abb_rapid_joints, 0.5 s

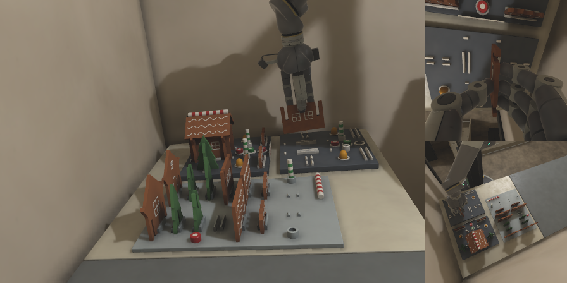R joints -3 49 -50 104 25 54 14, 487 -344 147, -7 -12 -99, -5 -99 12, 2, tips 0 -14 176, 30 12 178, 0 11 178, -30 12 178. Torso joints 884. Base. Camera 650 856 446, 9 -95 -30, -99 -5 -13
MoveAbsJ [-2.6,48.5,-50.0,103.9,24.9,54.0,14.0], vmax, fine, tool0;
g_MoveTo 2.2;
Set_thumb [0.0,-14.1,175.8];
Set_index [30.3,11.6,177.9];
Set_middle [0.0,11.4,178.2];
Set_ring [-30.3,11.8,177.8];
Set_torso [883.9];
Set_base [0.0,0.0,0.0];

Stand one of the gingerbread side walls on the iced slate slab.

MoveAbsJ [0.2,51.6,-48.1,103.7,28.9,50.5,14.9], vmax, fine, tool0;
g_MoveTo 0.4;
Set_thumb [0.0,-4.4,172.0];
Set_index [30.3,7.4,176.4];
Set_middle [0.0,6.2,176.5];
Set_ring [-30.3,7.5,176.3];
